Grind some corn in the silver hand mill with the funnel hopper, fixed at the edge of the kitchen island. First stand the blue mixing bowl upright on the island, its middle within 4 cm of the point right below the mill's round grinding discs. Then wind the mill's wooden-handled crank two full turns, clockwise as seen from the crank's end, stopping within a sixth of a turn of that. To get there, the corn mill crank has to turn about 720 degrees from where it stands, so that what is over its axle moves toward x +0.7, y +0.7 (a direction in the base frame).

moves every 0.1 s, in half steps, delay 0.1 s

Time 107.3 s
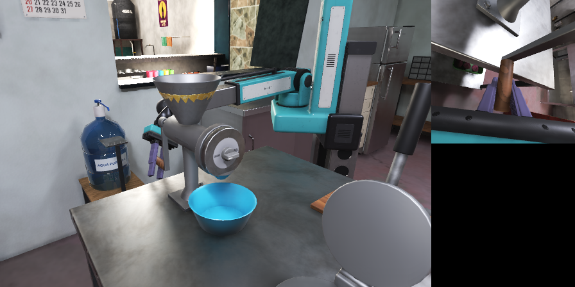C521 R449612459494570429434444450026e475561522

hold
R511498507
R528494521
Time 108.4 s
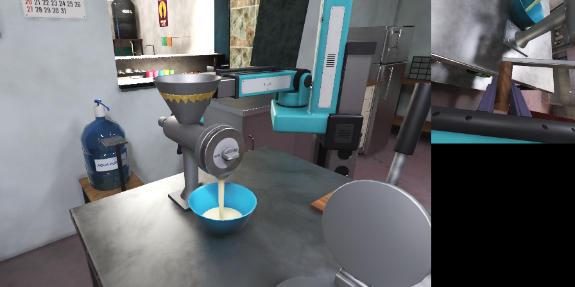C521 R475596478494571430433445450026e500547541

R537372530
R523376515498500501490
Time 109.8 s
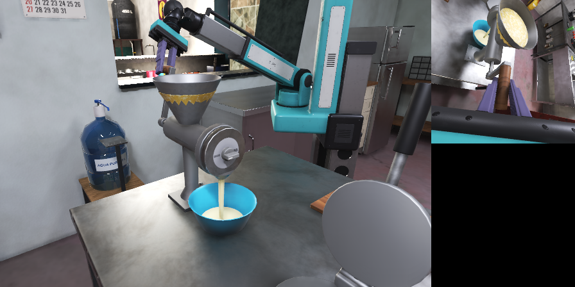C521 R459526466495571430433445450025e482487528

R397530423497500503490
R401542428
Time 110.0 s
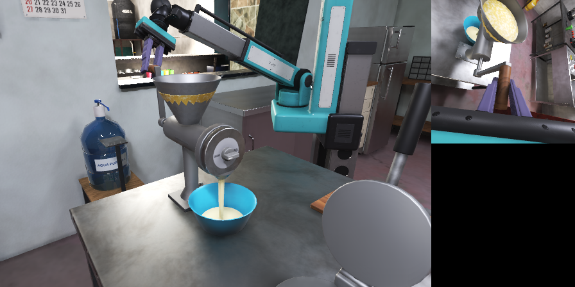C521 R450526459495571430433446450026e472486521

R409558435
R415572440
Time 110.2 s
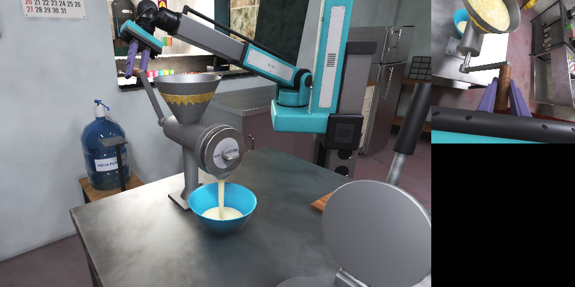C521 R440529452495571429433445450026e463489514

R423586446
R434598453
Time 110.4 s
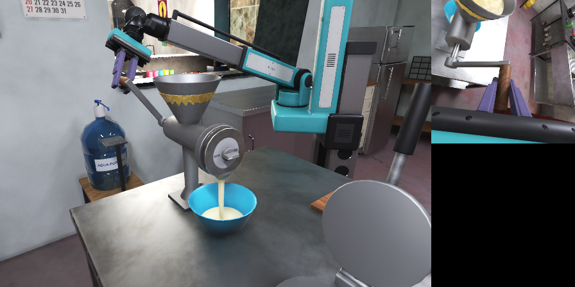C521 R432536446495571430433446450025e455494508

R446608461
R456616471
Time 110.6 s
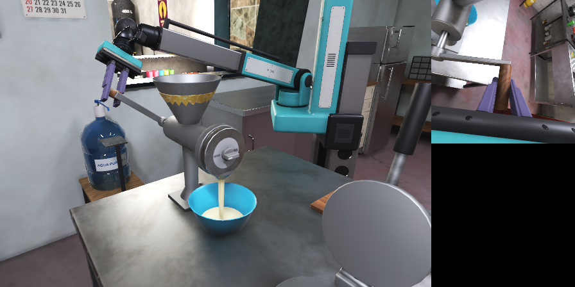C521 R425545441495571429433445450026e449502504

R471628480
R484622490500500503504
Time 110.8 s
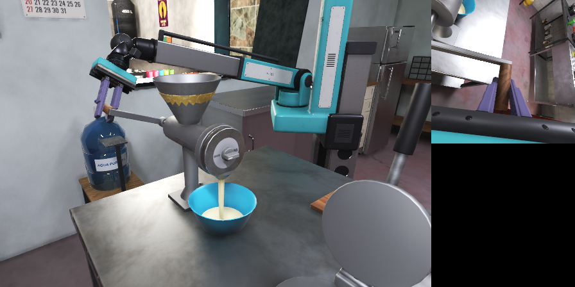C521 R421557438495570429433445450025e445512501

R498620501
R512618511
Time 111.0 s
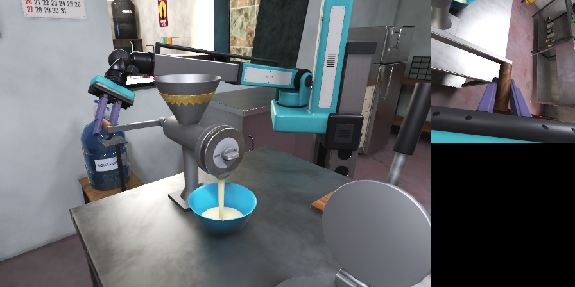C521 R420566437495571430433446450026e443523500

R526620523
R538612531
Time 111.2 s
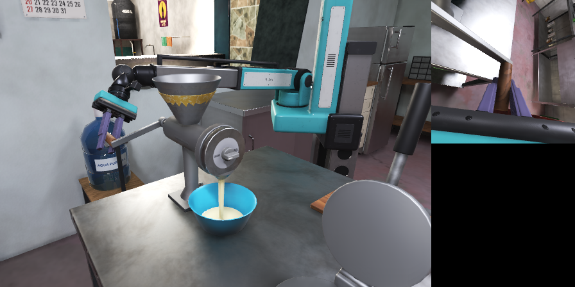C521 R421581437495571429433445450025e445533501

R551604541
R563592549
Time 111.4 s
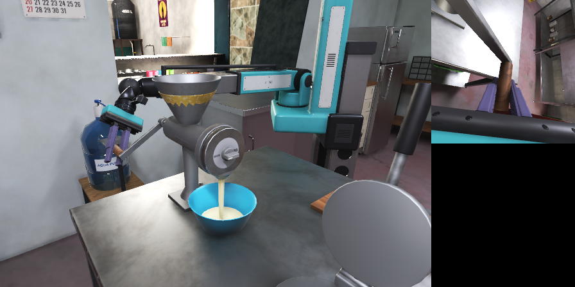C521 R424592440494570429434444450026e449544504

R575576558
R584560563
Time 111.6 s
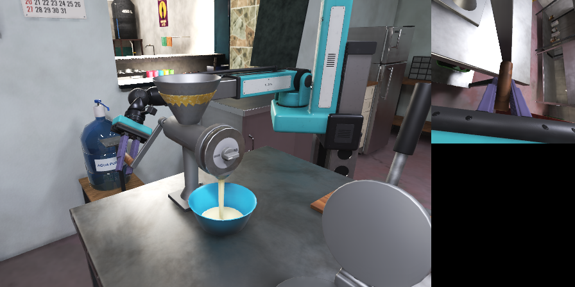C521 R431601445495570429433445450026e455552508

R590540567
R591518568
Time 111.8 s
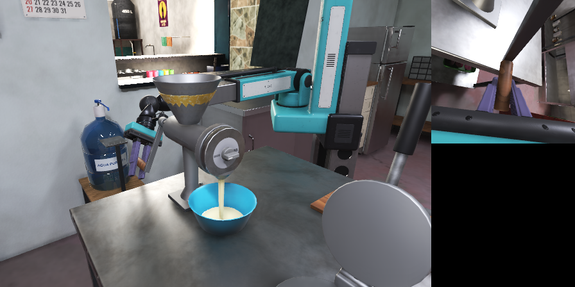C521 R436607449494570429434444450026e464557515

R571506553
R538500528
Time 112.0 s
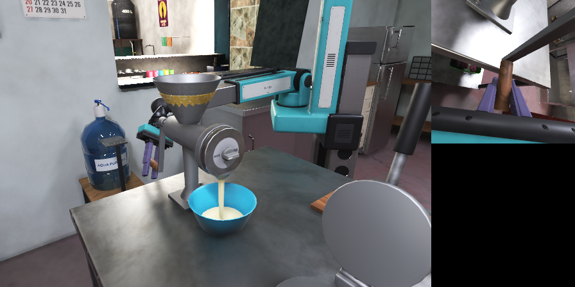C521 R448610458494570429434444450026e473559521

hold
R503502503500500500500
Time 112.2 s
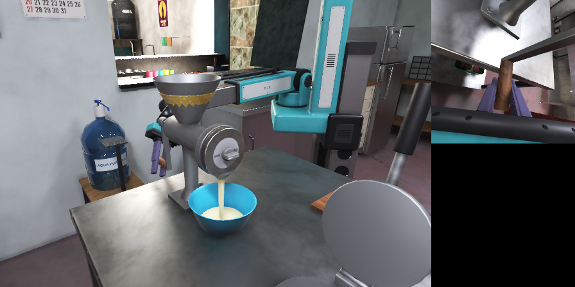C521 R452610461494570429434444450026e477559524

hold
R513498510
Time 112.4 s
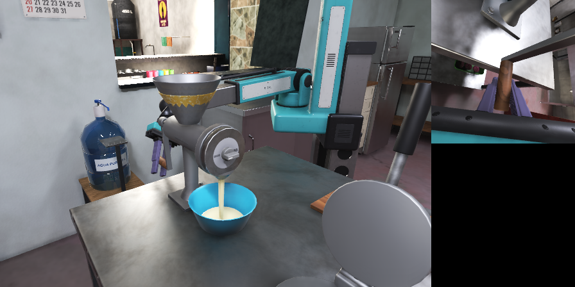C521 R452610461494570429434444450026e477559524

R532494523
R554482541
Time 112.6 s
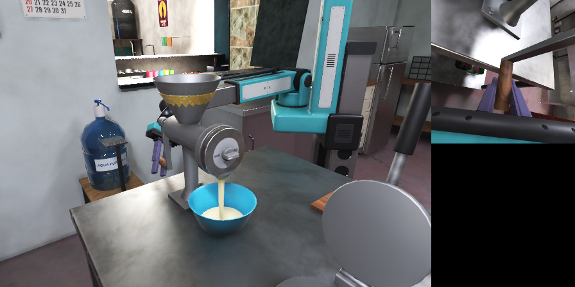C521 R453610462494571429433444450026e478559525

R574474554498500501490
R582448560498500501504
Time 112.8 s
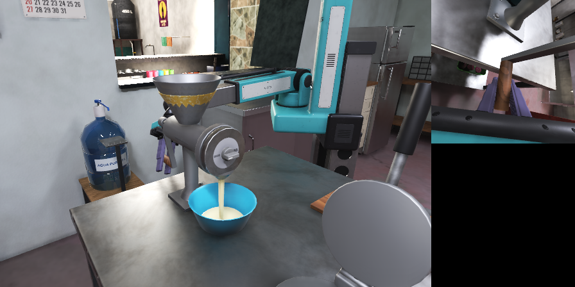C521 R457609465494571430433445450025e483558528

R583428562
R575414555
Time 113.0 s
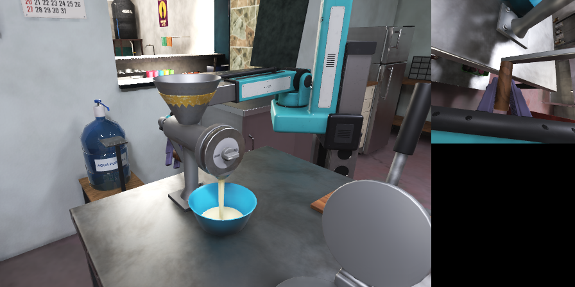C521 R465605471494571430433445450026e491554534

R564400548
R551390538
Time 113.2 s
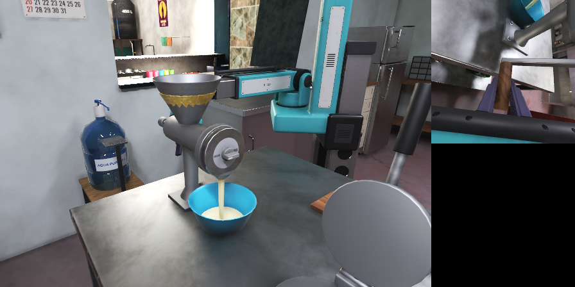C521 R473597477494571430433445450025e499548540

R539382530
R525378518
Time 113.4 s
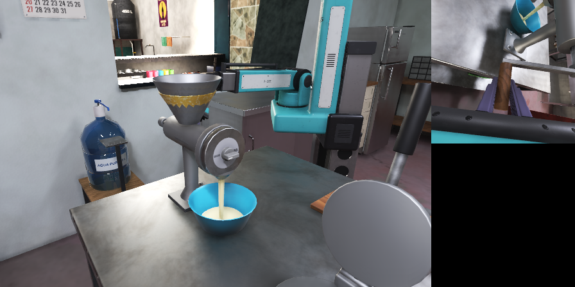C521 R479587482494571430433445450026e505540544

R511384507500500500490
R496382495
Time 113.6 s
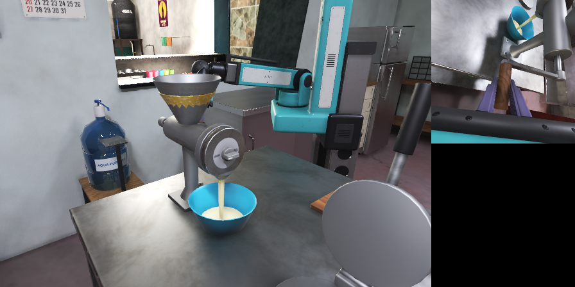C521 R482579484494571429434444450025e508530547

R483378485
R468372477
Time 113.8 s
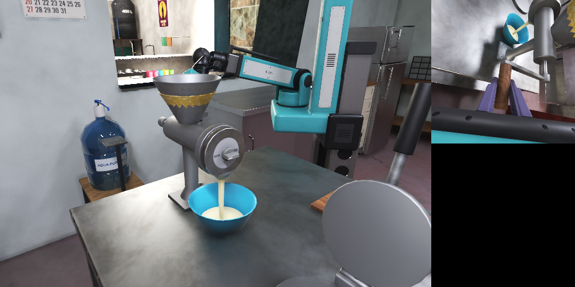C521 R484564485494571430433445450026e508521547

R453388464
R439390456
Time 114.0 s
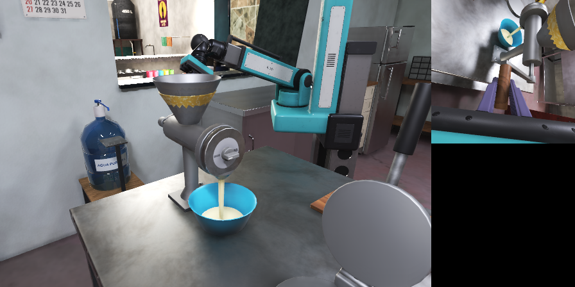C521 R482552484495572431433446449026e506510545

R429400447
R417418438
